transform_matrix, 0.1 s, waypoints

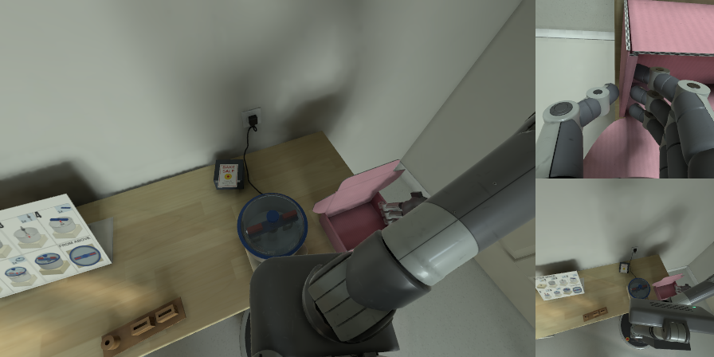R 371 -339 79, 47 22 -86, -33 94 6, 14, tips 0 -20 176, 30 16 178, 0 17 178, -30 18 178. Base. Head -4 57. Camera 10 152 901, 54 -4 -84, -7 -100 0
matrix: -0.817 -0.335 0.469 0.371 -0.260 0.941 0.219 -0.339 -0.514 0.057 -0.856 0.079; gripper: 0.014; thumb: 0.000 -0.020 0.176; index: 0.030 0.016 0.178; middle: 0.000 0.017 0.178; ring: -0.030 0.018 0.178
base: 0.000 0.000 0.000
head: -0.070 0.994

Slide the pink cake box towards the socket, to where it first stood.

matrix: -0.818 -0.333 0.470 0.379 -0.259 0.941 0.216 -0.336 -0.514 0.055 -0.856 0.061; gripper: 0.002; thumb: 0.000 -0.011 0.173; index: 0.030 0.010 0.177; middle: 0.000 0.011 0.177; ring: -0.030 0.012 0.177
base: 0.000 0.000 0.001
head: -0.062 0.993
